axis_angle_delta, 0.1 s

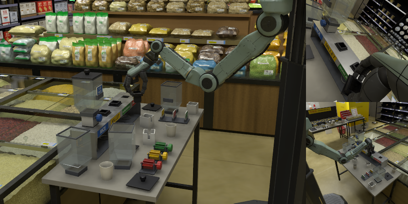R 585 -446 927, 0 0 -100, 99 -15 0, 43, tips 19 23 148, 31 85 150, 9 86 150, -14 51 68. Base. Camera 1031 1436 1512, -26 -91 -32, -96 28 -1

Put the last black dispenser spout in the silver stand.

position: 0.5 -4.9 1.0; rotation: -0.05 0.02 -1.00 9.0; gripper: 2.9; thumb: 0.3 3.2 -0.9; index: -0.2 -1.7 -0.4; middle: -0.2 -1.6 -0.5; ring: 0.0 0.0 0.0
base: 0.0 0.0 0.0
